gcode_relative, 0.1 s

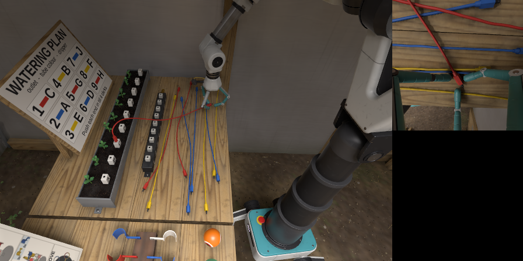R 304 -495 -19, 0 0 -100, -59 -81 0, 30, tips 0 -22 167, 18 11 167, -19 11 167. Base. Camera 473 331 786, -8 -65 -76, -99 11 1

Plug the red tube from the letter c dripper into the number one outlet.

G91 G1 X0.4 Y0.1 Z-0.2 A0.0 B0.0 C0.0 S29.0
M100 (thumb) 0.0 1.0 0.0
M100 (index) -1.2 -1.0 -0.1
